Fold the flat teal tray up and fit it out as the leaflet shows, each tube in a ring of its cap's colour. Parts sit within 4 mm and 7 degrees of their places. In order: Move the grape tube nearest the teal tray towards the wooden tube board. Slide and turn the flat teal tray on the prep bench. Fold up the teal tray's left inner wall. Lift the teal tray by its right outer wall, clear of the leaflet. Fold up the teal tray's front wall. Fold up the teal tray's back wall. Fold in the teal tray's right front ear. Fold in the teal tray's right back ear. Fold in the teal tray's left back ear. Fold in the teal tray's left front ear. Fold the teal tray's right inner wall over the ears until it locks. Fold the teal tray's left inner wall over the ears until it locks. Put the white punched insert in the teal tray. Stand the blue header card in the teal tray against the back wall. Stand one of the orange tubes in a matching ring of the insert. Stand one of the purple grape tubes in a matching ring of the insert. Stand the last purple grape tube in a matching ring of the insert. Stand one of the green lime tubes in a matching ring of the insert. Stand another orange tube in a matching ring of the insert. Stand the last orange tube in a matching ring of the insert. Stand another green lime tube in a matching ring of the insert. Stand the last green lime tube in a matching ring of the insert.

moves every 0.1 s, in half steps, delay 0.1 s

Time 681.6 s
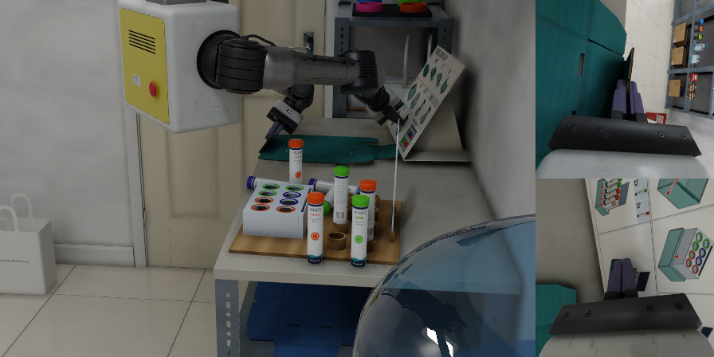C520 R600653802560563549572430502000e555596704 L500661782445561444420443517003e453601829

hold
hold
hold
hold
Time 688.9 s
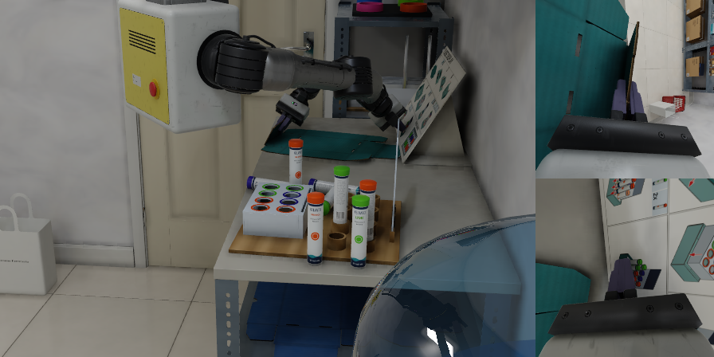C520 R602658801560565547573431502000e552600706 L506663806444566450417455533003e456601828

L486508492
L487508490
L487508487497500508500
L487508487
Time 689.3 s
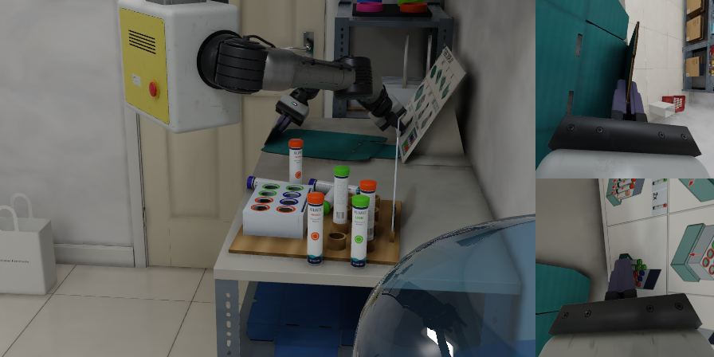C520 R602658801560565546573431502000e552600706 L506662805444566450417454532003e456601828

R524504491 L488510485
L488510485
L488510485500502504500
L488510485499500506500
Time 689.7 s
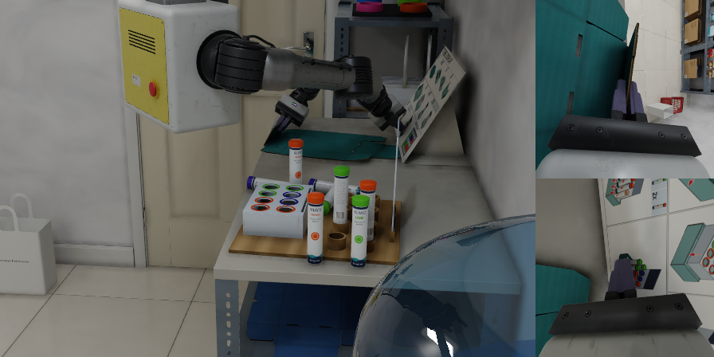C520 R601658801560565546573432502000e552600706 L505662804444566450417453531003e456601828

L490510486e500500500
L490510486
hold
hold
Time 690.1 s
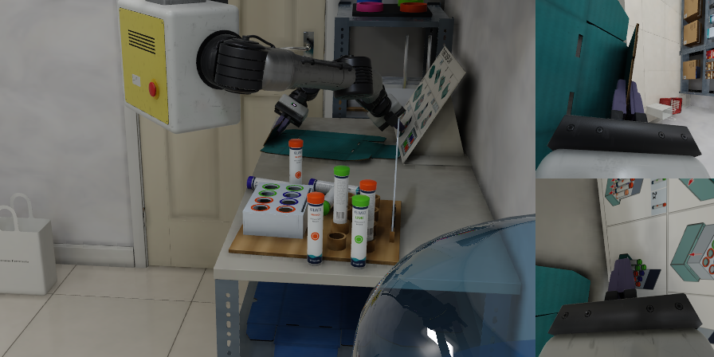C520 R601658801560565546573432502000e553600706 L505662803444565450417453531003e456600828

L492510490
hold
hold
hold
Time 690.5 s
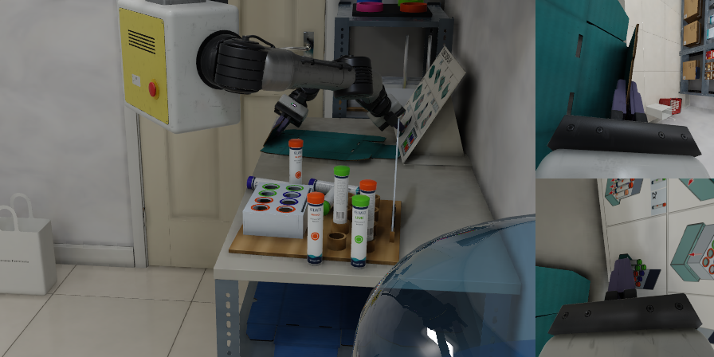C520 R601658801560565546573432502000e553600706 L505662803444566450417452530003e456600828

hold
hold
hold
hold
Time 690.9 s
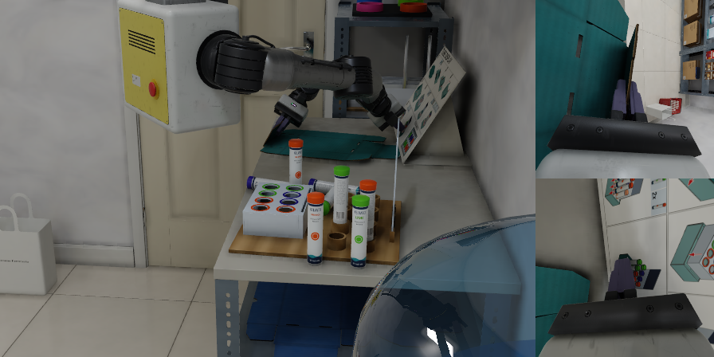C520 R601658801560565546573432502000e552600706 L505662802444566450417452530003e456600828

hold
R529504492 L492510490
hold
L491510488
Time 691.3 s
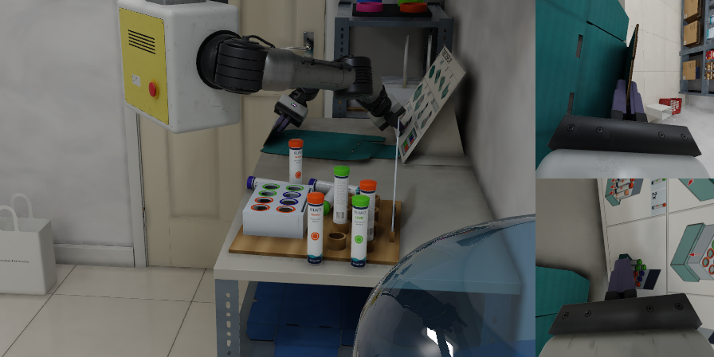C520 R601658801560565546573432502000e553600706 L505662802444565449417452530003e456600828

L490510486498502503500
L491510485
L491510485497502505500
L492510483496500507500
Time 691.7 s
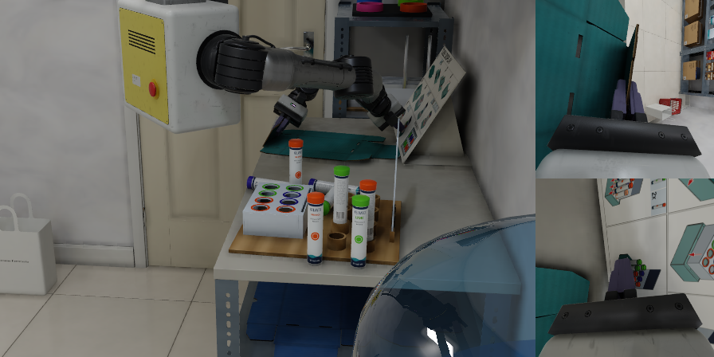C520 R601658801560565546573432502000e553599705 L504662801444566449417453530003e456600828

L490510482
hold
L491510485
L491510485498502503500
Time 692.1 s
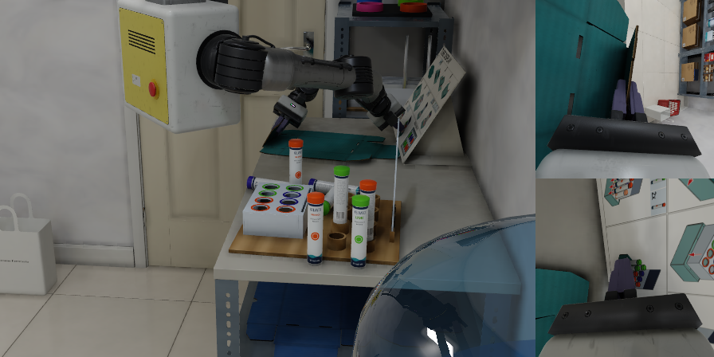C520 R601658801560565546573432502000e553599705 L504662800444565449417452529003e455601828

hold
L491510488
hold
hold
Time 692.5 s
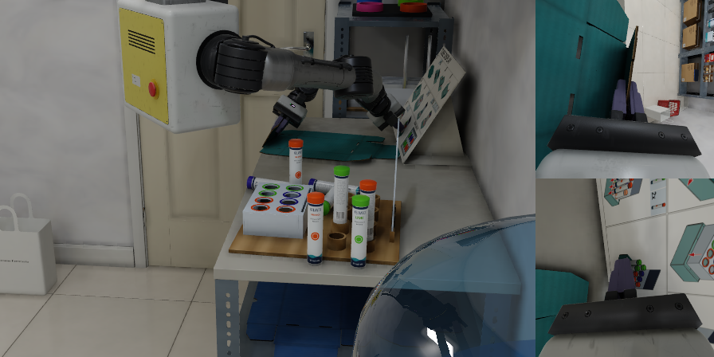C520 R601658801560566546573432502000e553599705 L504662800444566449417452528003e455600828

hold
hold
hold
hold
